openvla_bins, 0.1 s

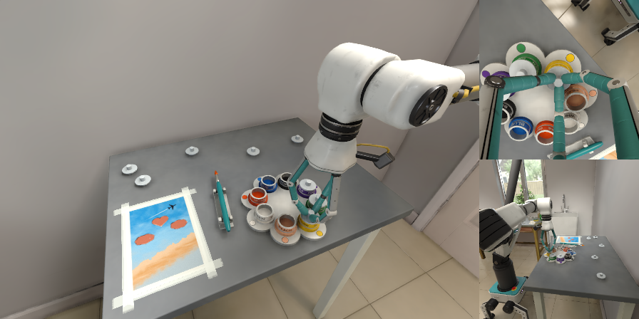R 154 115 496, -1 78 62, -79 38 -49, 8, tips 0 -11 198, 8 5 198, -9 5 198. Base. Camera 441, 1 -79 -62

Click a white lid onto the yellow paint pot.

128 128 128 128 128 128 0 128 128 128 128 128 128 128 128 128 128 128 128
